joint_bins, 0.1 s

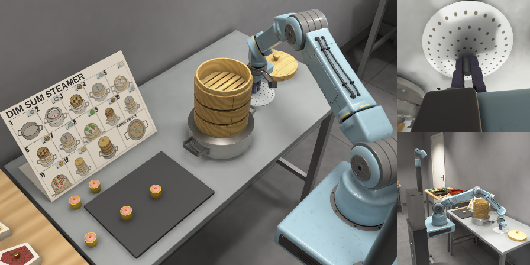R joints 24 65 -2 72 -10 51 -40, 634 -266 22, 0 0 -100, -1 -100 0, 12. Torso joints 535. Base. Camera -119 817 1085, 49 -51 -70, -72 -70 1

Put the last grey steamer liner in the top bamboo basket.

128 124 128 129 127 130 127 24 128 128 128 128
